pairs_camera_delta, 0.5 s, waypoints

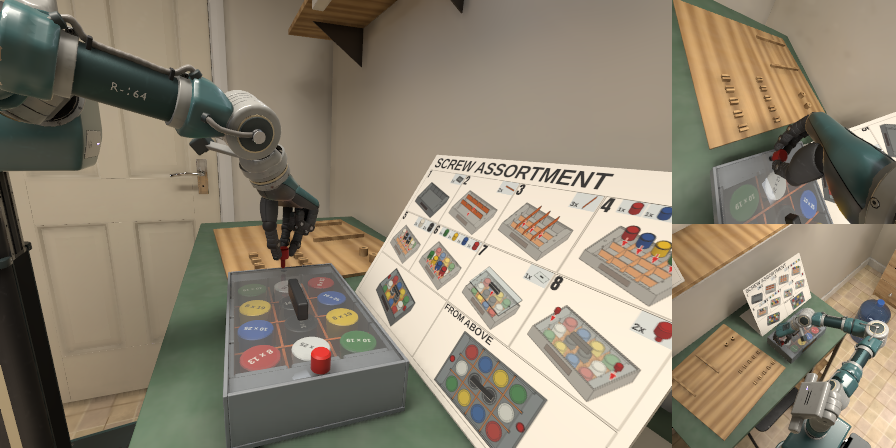R -90 43 547, -5 97 23, 44 -19 88, 12, tips 15 32 124, 24 58 126, 7 60 125, -10 42 56, -22 42 51. Base. Camera 1162, 3 -97 -25

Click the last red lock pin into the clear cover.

position x=+0 y=+2 z=+2 rotation rx=+0.9 ry=+0.1 rz=-0.4 grip=-12 thumb thumb_x=+1 thumb_y=+10 thumb_z=-2 index index_x=-1 index_y=-5 index_z=-2 middle middle_x=+0 middle_y=-5 middle_z=-2 ring ring_x=+0 ring_y=+0 ring_z=+0 little little_x=+1 little_y=-1 little_z=+1
